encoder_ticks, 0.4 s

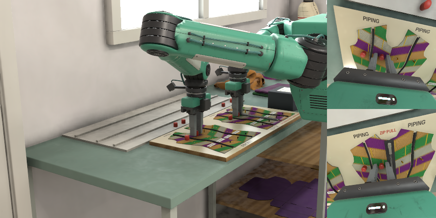R joints 91 38 -101 126 -96 81 -87, 430 -116 34, 0 0 -100, -9 -100 0, 24. L joints 109 40 -122 125 90 -66 76, 455 167 34, 1 0 -100, -9 -100 0, 25. Torso joints 502. Base. Camera -311 1580 532, 52 -82 -25, -85 -53 -2
3078,2481,903,3481,959,2975,1061,24,3286,2506,660,3468,3075,1296,2907,25,502,0,0,2048

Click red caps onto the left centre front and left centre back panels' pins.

3085,2481,909,3484,969,2980,1062,29,3297,2507,663,3471,3087,1292,2905,29,502,0,0,2048
